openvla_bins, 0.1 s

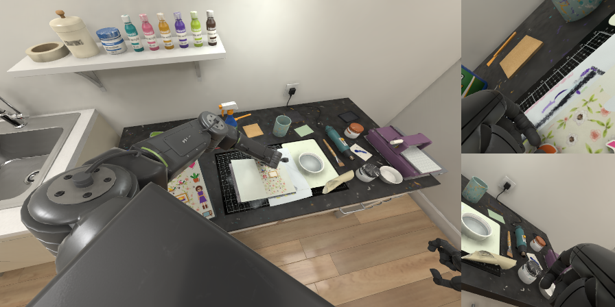R 493 262 381, 7 32 94, 24 -92 30, 22, tips 14 15 90, 14 63 92, 6 37 62, -8 34 55, -18 33 50. L 155 43 813, 0 58 82, 21 80 -57, 0, tips 15 -30 88, 16 -48 89, 5 -37 56, -8 -34 51, -18 -33 45. Base. Head 31 54. Camera 698, 0 -58 -81

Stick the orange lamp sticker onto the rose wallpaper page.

128 128 128 128 128 128 71 128 128 128 128 128 128 128 128 128 128 128 128 128 128 128 127 121 120 128 128 128 15 128 128 128 128 128 128 128 128 130 128 128 128 128 128 129 128 128 128 128 128
